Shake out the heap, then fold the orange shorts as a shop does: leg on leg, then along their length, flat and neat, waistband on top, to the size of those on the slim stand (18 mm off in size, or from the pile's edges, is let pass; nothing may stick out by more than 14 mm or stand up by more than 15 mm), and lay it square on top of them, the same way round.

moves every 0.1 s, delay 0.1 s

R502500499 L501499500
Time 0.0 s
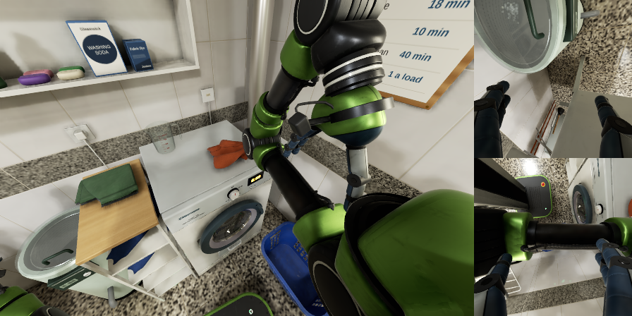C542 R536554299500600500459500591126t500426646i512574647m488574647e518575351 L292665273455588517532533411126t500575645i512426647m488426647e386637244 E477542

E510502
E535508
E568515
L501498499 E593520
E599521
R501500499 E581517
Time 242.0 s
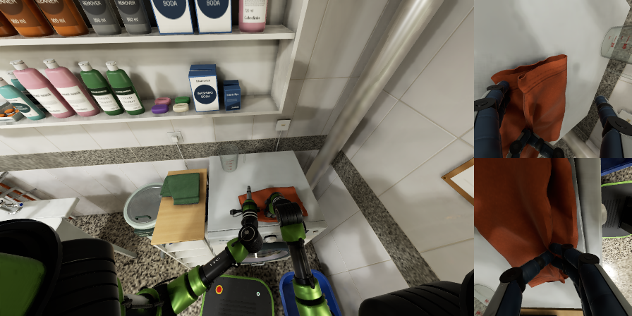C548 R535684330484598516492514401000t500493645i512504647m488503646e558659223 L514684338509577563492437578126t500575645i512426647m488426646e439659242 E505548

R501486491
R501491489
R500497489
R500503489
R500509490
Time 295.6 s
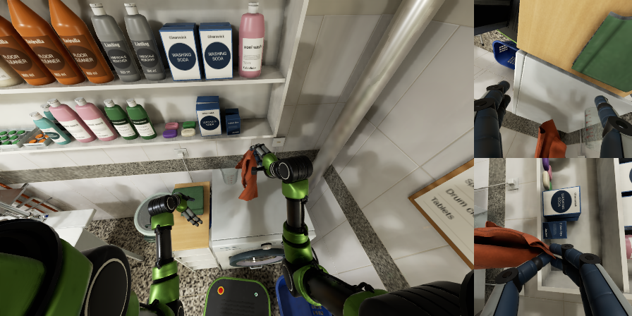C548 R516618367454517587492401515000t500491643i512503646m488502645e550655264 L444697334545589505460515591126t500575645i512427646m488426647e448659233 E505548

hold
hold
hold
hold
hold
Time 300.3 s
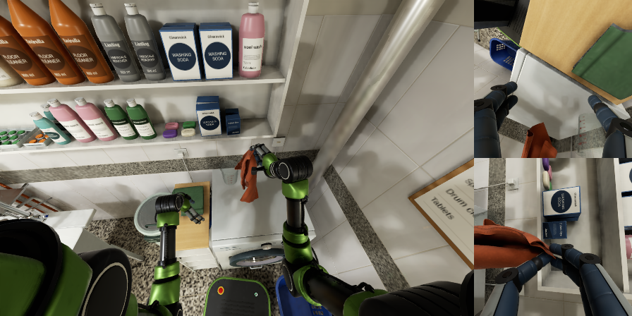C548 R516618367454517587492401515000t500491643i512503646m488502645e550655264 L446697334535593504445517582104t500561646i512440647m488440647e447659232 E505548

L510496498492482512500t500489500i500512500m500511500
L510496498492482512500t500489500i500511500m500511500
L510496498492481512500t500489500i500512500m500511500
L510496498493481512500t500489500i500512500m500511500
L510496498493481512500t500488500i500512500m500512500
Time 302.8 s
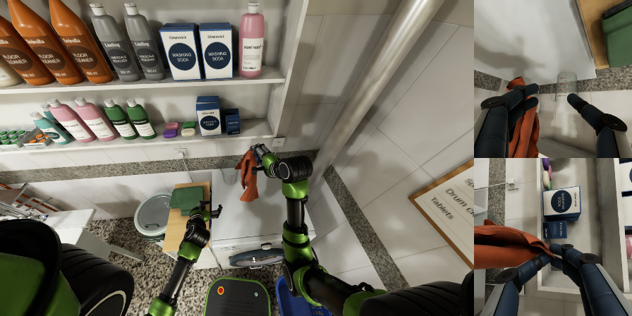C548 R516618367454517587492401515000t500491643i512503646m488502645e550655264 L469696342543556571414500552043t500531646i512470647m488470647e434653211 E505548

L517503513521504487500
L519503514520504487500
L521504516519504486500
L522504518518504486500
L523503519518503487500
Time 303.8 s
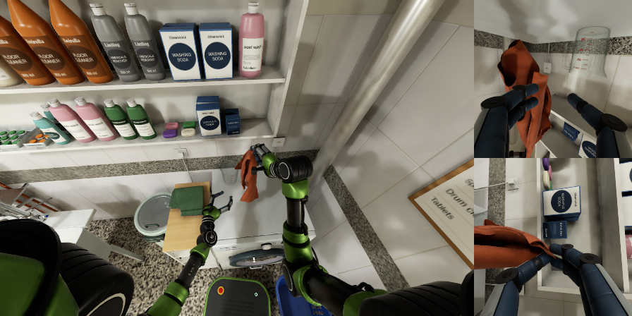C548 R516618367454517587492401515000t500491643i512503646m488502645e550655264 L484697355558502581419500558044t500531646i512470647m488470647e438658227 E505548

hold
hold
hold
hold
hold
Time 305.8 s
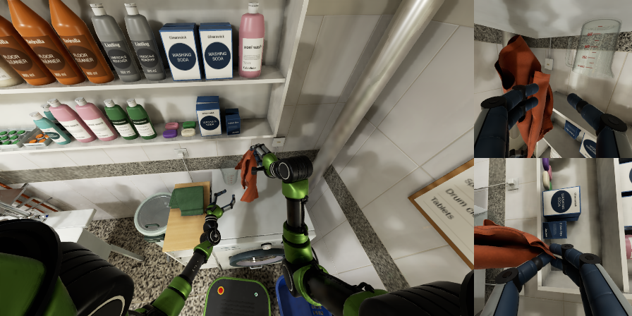C548 R516618367454517587492401515000t500491643i512503646m488502645e550655264 L487697358559500581419500559044t500531646i512470647m488470647e439658230 E505548

L523503513
L519501509
L515500506
L513499504
L512499504
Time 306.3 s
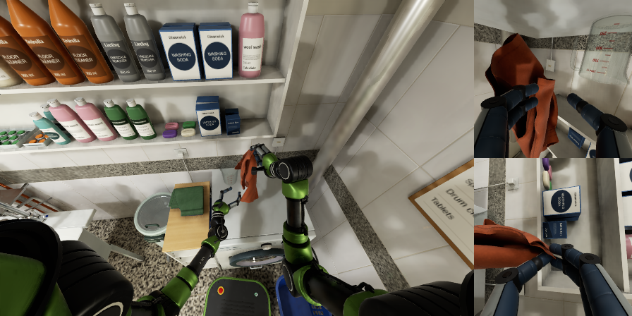C548 R516618367454517587492401515000t500491643i512503646m488502645e550655264 L495698362559500581419500559044t500531646i512470647m488470647e441659237 E505548

L513499504
L513499505
L513499505
L511500503
L509499502
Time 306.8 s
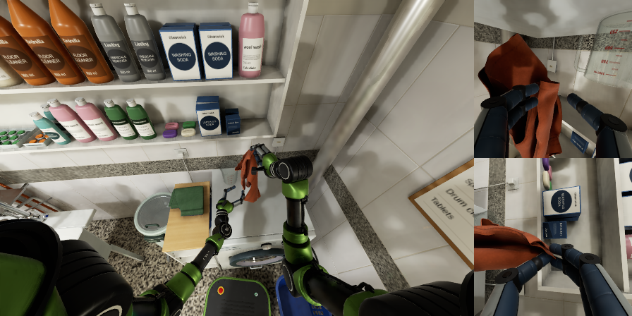C548 R516618367454517587492401515000t500491643i512503646m488502645e550655264 L500699364559500581419500559044t500531646i512470647m488470647e443659242 E505548

L508499501
L507499501
L508500501
L507500501
hold
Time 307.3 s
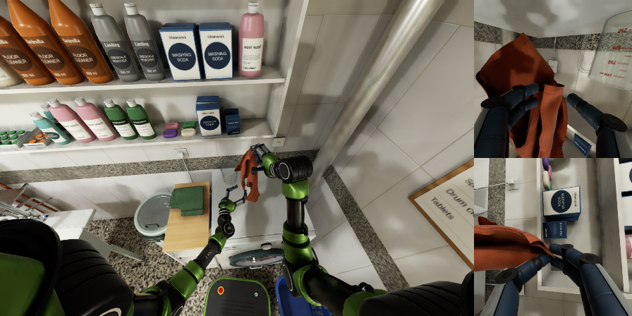C548 R516618367454517587492401515000t500491643i512503646m488502645e550655264 L503699365559500581419500559044t500531646i512470647m488470647e444660243 E505548

L503499500
hold
hold
hold
hold
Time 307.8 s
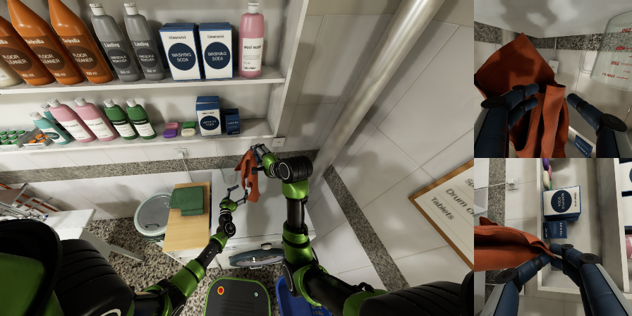C548 R516618367454517587492401515000t500491643i512503646m488502645e550655264 L504699366559500581419500559044t500531646i512470647m488470647e445660244 E505548

hold
hold
L499499499
hold
hold
hold
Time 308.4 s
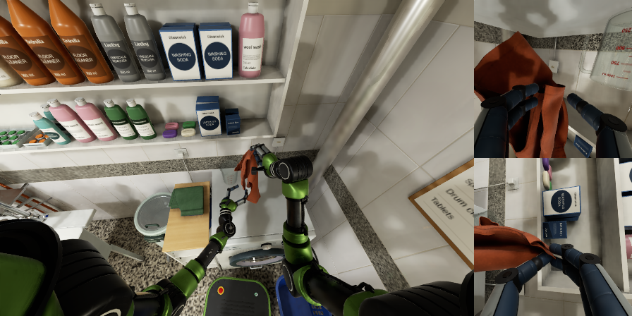C548 R516618367454517587492401515000t500491643i512503646m488502645e550655264 L503698366559500581419500559044t500531646i512470647m488470647e444660244 E505548

L500499501
L500499503
L500499506
L499500506
L499500507
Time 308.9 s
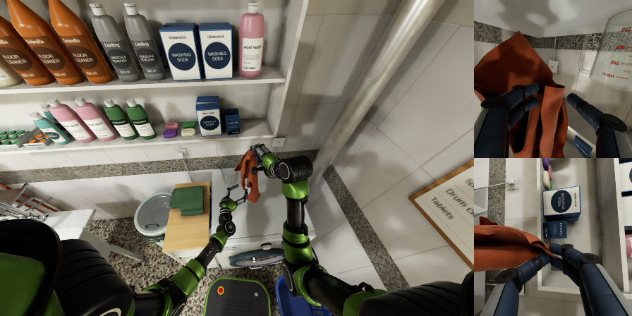C548 R516618367454517587492401515000t500491643i512503646m488502645e550655264 L503698367559500581419500559044t500531646i512470647m488470647e445660245 E505548

L499500506
L500500507
L500499507
L500499508
L500499508
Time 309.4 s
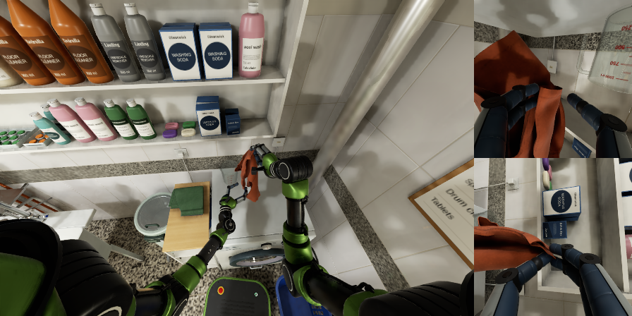C548 R516618367454517587492401515000t500491643i512503646m488502645e550655264 L503699370559500581419500559044t500531646i512470647m488470647e447660248 E505548

L500499508
L500500508
hold
L500499503
hold
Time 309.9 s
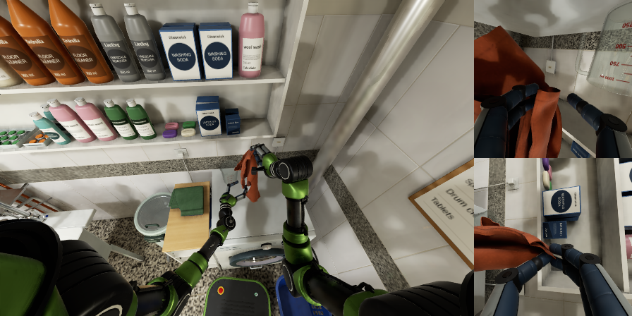C548 R516618366454517587492401515000t500491643i512503646m488502645e550655264 L503699373559500581419500559044t500531646i512470647m488470647e448659250 E505548

hold
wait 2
L499499501
L499498504
L499498506
L499498507
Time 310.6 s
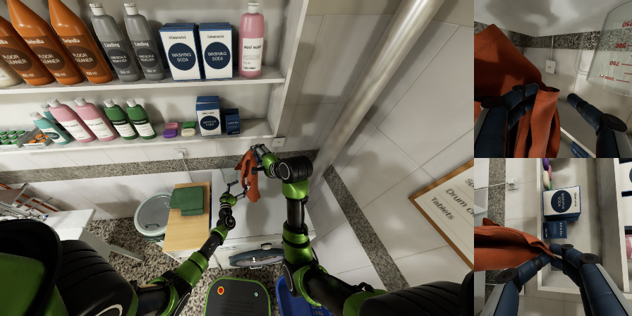C548 R516618366454517587492401515000t500491643i512503646m488502645e550655264 L503698374559500581419500559044t500531646i512470647m488470647e448659251 E505548

L498498507
L498498507
L498497508
L499497507
hold
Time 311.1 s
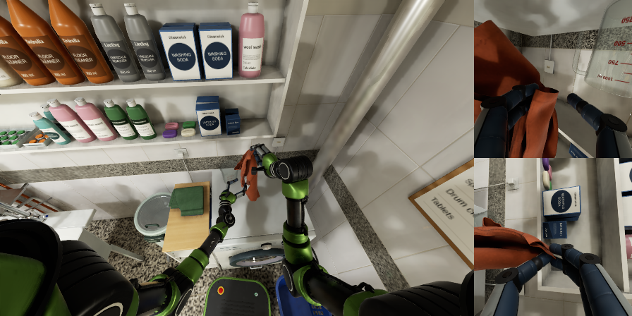C548 R516618366454517587492401515000t500491643i512503646m488502645e550655264 L502698377559500581419500559044t500531646i512470647m488470647e449659253 E505548

hold
L500499500
hold
hold
hold
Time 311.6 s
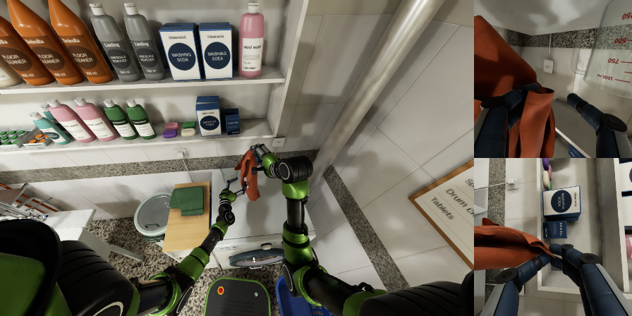C548 R516618366454517587492401515000t500491643i512503646m488502645e550655264 L502698378559500581419500559044t500531646i512470647m488470647e449659253 E505548

hold
hold
hold
hold
hold
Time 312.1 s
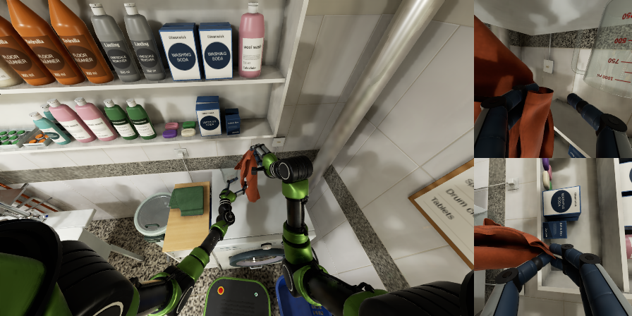C548 R516618366454517587492401515000t500491643i512503646m488502645e550655264 L502698378559500581419500559044t500531646i512470647m488470647e449659253 E505548

hold
hold
hold
hold
hold
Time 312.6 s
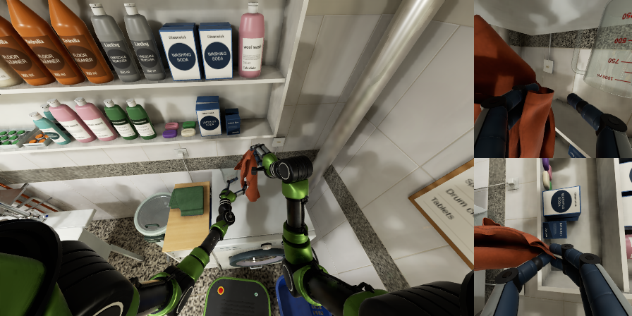C548 R516618366454517587492401515000t500491643i512503646m488502645e550655264 L502698378559500581419500559044t500531646i512470647m488470647e449659253 E505548

hold
hold
hold
L501499498t500498500i500502500m500502500
L502499498t500495500i500506500m500505500
L503499497t500495500
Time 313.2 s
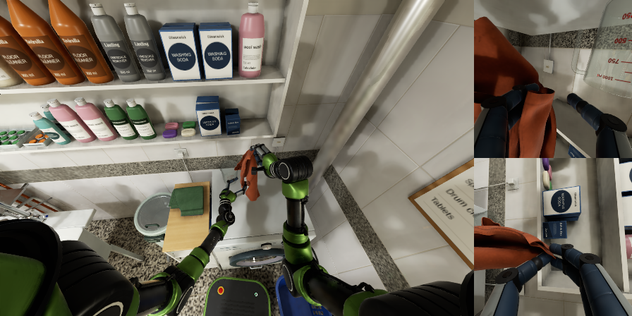C548 R516618366454517587492401515000t500491643i512503646m488502645e550655264 L502698378559500581419500559042t500530646i512471647m488471647e449659253 E505548

L503498496t500495500i500506500m500505500
L503498496t500495500i500506500m500505500
L503498496t500495500i500506500m500505500
L504498496t500495500i500506500m500505500
L504498497t500495500i500506500m500505500
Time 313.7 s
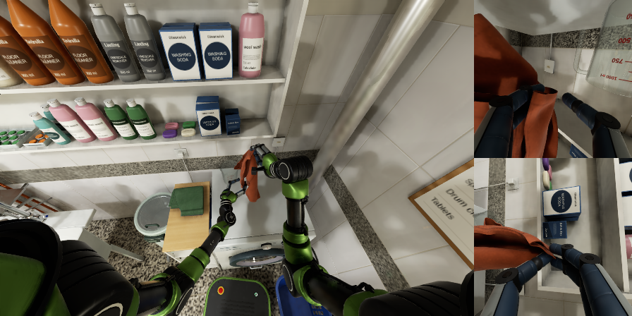C548 R516618366454517587492401515000t500491643i512503646m488502645e550655264 L504697377559500581419500559024t500521646i512481647m488479646e449659253 E505548

L504498497t500495500i500506500m500505500
L503498497t500495500i500506500m500505500
L503498496t500495500i500506500m500505500
L503499496t500495500i500506500m500505500
L504499496t500495500i500506500m500505500
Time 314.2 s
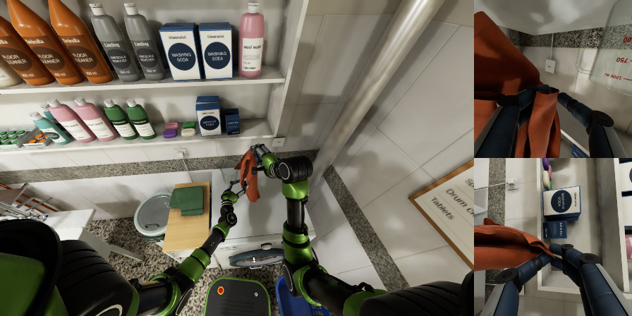C548 R516618366454517587492401515000t500491643i512503646m488502645e550655264 L505697376559500581419500559009t500514646i512489647m488486647e449659252 E505548

L504499496t500495500i500506499m500505500
Lt500495500i500506499m500505500
Lt500495500i500506500m500505500
Lt500495500i500505500m500505500
Lt500494500i500505500m500505500
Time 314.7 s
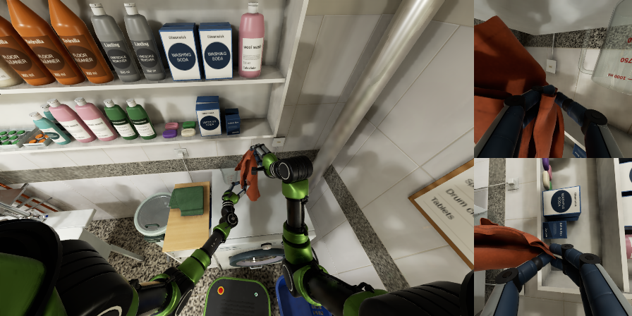C548 R516618366454517587492401515000t500491643i512503646m488502645e550655264 L506697376559500581419500559000t500508647i512495648m488493647e449659252 E505548

Lt500493499i500505499m500506500
Lt500498498m500507499
Lt500492496i500508496m500506497
Lt500483492i500514493m500511494
Lt500476487i500519490m500516491
Lt500474486i500521489m500518491
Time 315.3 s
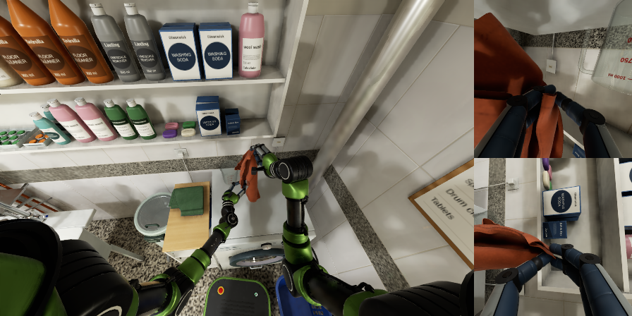C548 R516618366454517587492401515000t500491643i512503646m488502645e550655264 L506697376559500581419500559000t500507646i512496648m488495647e449659252 E505548

hold
hold
hold
hold
hold
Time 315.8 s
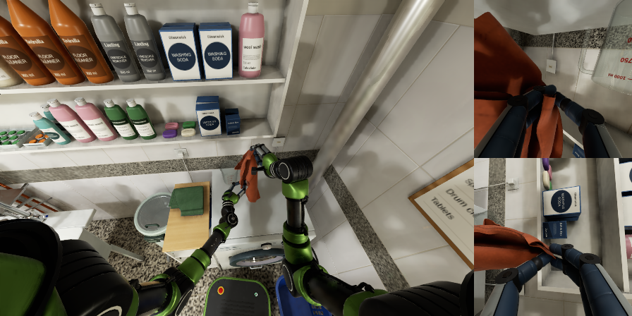C548 R516618366454517587492401515000t500491643i512503646m488502645e550655264 L506697376559500581419500559000t500506646i512497648m488495647e449659252 E505548

hold
hold
hold
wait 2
R512501496499502505500 L498496495499501504500t500473484i500523488m500520489
R524502493498505510500 L496492491499502508500t500467478i500528484m500525486
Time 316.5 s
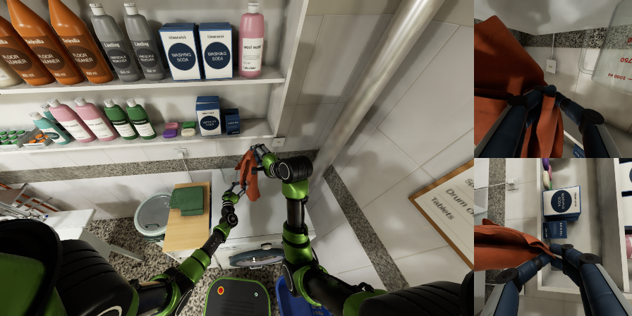C548 R516618366454517587492401515000t500491643i512503646m488502645e550656264 L506697376559500581419500559000t500506646i512497648m488495647e449659252 E505548

R535503490497507514500 L494488487498503511500t500467477i500528483m500526485
R540504488497508515500 L493485485499504513500t500467477
R541504487497508516500 L495482484500504513500
R541505488496508516500 L495481483501504513500
R540506488496509517500 L496480483501504513500
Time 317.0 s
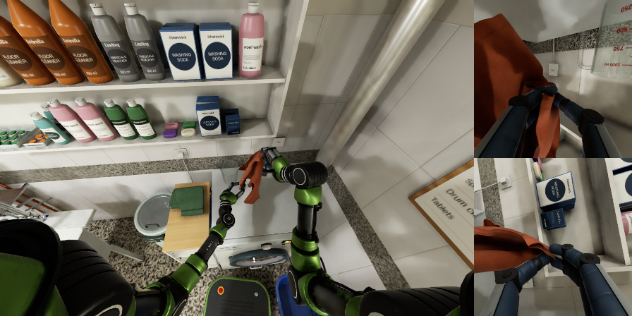C548 R528619364459513590509402518000t500491643i512503646m488502645e554657258 L504693372561510579422491562000t500504645i512498647m488495647e445660246 E505548

R540505488496509517500 L497479483502504513500
R540506487497509517500 L498478482502503513500
R540505486497509516500 L500476481503503513500
R540507485497509516500 L501473481504503513500
R540507485496509516500 L502472480504502513500
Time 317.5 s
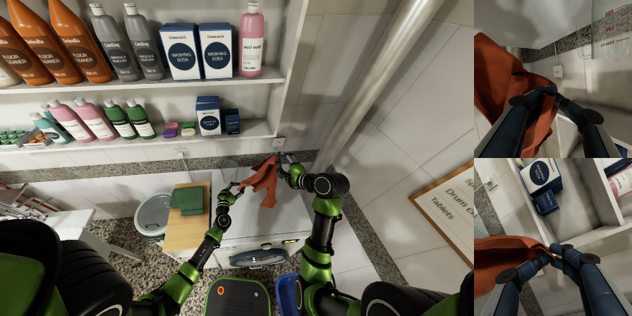C548 R545622359467510594534409522000t500491643i512503646m488502645e557659248 L503685365562520576428475565000t500504645i512498647m488495647e440659236 E505548

R540507485496508516500 L502469479505502512500
R540508485496508517500 L502467478505501512500
R540508485497509517500 L502465477505500511500
R539509484497509517500 L502464476505500511500
R537509483497509516500 L502464476505499511500
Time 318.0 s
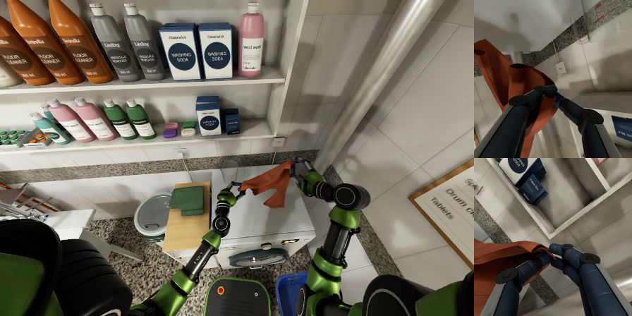C548 R561625354476509597556420521000t500491643i512503646m488502645e557659241 L504673357559526576435460564000t500504645i512498647m488495647e435658230 E505548

R535509482497509516500 L502463476505498511500
R533510482496509516500 L504462476504498510500
R532512482496509516500 L505461476503497509500m500526484
R531513483496509516500 L508459476503497508500
R530515482497508516500 L510456476502497507500t500470479
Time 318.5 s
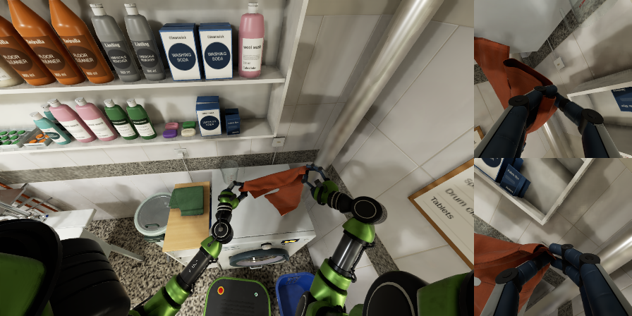C548 R575629348485510598574435518000t500491643i512503646m488502645e555660237 L506659349553530579439448560000t500503644i512498647m488495647e430657229 E505548

R529515481497508517500i500476486 L513457476501497506500
R527517480497509517500 L515458475499498505500
R525518479496509517500 L516462475497497505500
R522519478496509516500 L516467474495498505500
R519520477496509516500 L516476472492498506500
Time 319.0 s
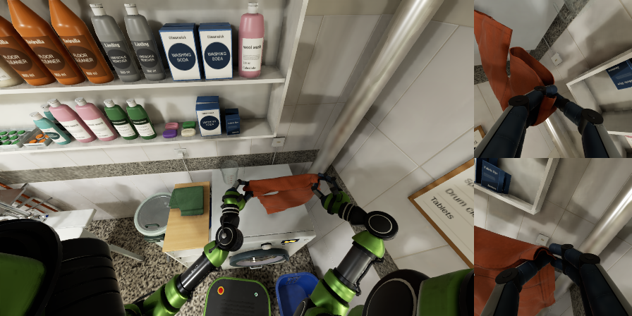C548 R586636342494513599588454511000t500491643i512503646m488502645e551659233 L511643340547534581441443558000t500503644i512498647m488495647e429658234 E505548

R516520477497508515500 L514485472491499507500
R510515482498506511500 L510492478492499506500
hold
hold
R500501498500501501500
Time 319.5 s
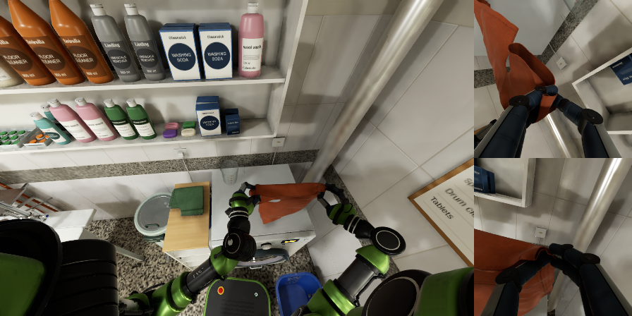C548 R591642335500516599595468505000t500491643i512503646m488502645e546659230 L515639332543545578444445562000t500502644i512499647m488495647e432659239 E505548

hold
hold
hold
hold
hold
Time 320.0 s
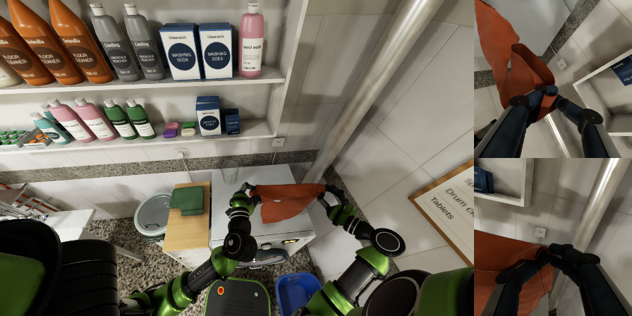C548 R591642335500516599595469505000t500491643i512503646m488502645e546659229 L515639332543545578444445562000t500502644i512499647m488495647e433659239 E505548

hold
hold
hold
hold
hold
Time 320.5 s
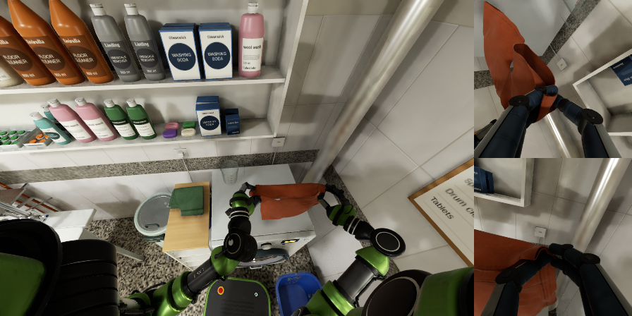C548 R591642335500516599595469505000t500491643i512503646m488502645e546659229 L515639332543545578444445562000t500502644i512499647m488495647e433659239 E505548

hold
hold
hold
hold
hold
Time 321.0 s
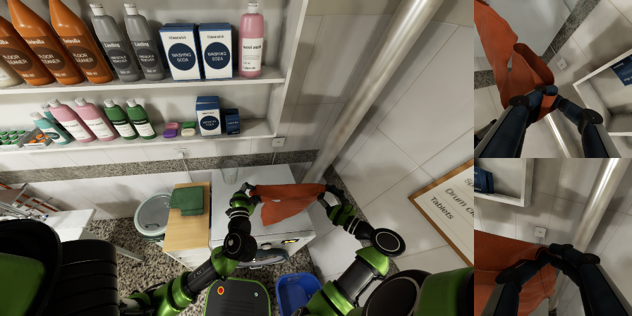C548 R591642335500516599595469505000t500491643i512503646m488502645e546659229 L515639332543545578444445562000t500502644i512499647m488495647e432659239 E505548

hold
hold
hold
hold
hold
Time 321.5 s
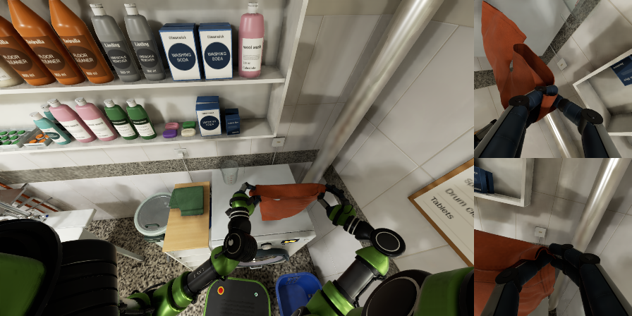C548 R591642335500516599595469505000t500491643i512503646m488502645e546659230 L515639332543545578444445562000t500502644i512499647m488495647e433659239 E505548

hold
hold
hold
hold
hold
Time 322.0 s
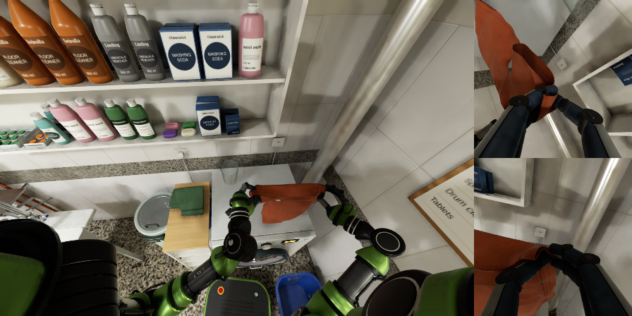C548 R591642335500516599595469505000t500491643i512503646m488502645e546659230 L515639332543545578444445562000t500502644i512499647m488495647e433659239 E505548

hold
hold
hold
hold
hold
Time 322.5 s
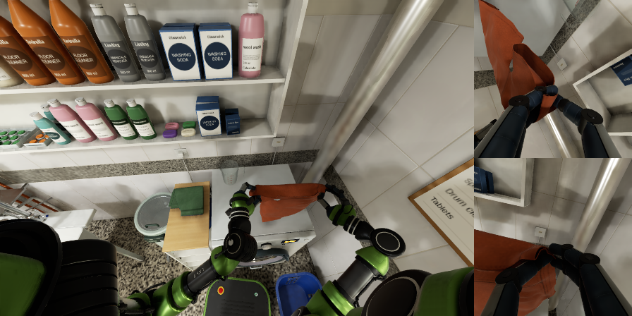C548 R591642335500516599595469505000t500491643i512503646m488502645e546659229 L515639332543545578444445562000t500502644i512499647m488495647e433659239 E505548

hold
hold
hold
hold
hold
